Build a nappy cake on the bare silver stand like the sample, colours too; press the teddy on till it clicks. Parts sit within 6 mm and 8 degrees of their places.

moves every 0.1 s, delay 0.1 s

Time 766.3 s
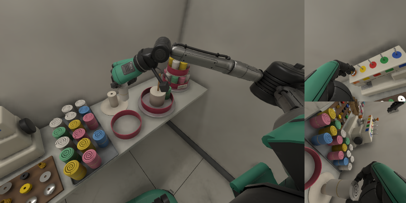C546 R477575344472581552412500453023t515520624i515573625m506543569r490541562l479540555e591542309 L375544253500600500581500442096t515512623i521394624m504394625r487393622l472396602e389535163 E476539

R554507522500491500500
R553507522499491500500
R553507523499492500500
R553506523500492500500
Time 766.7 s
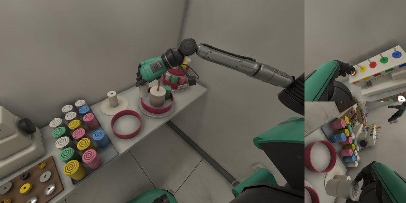C546 R498578352466581548418500443023t515520624i515572625m506543569r490541562l479540555e603541300 L375544253500600500581500442096t515512623i521394624m504394625r487393622l472396602e389535163 E476539

R553506522500492500500
R553506521500492499500
R550506521500492499500
R541505517500493500500
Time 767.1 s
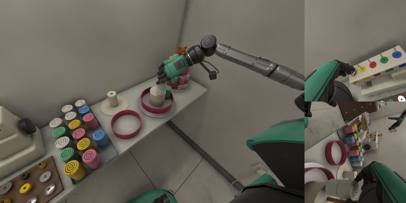C546 R520580360460581544425499434023t515520624i515572625m506543569r490541562l479540555e608540294 L375544253500600500581500442096t515512623i521394624m504394625r487393622l472396602e389535163 E476539

R529504512500495500500
R515502506
hold
hold
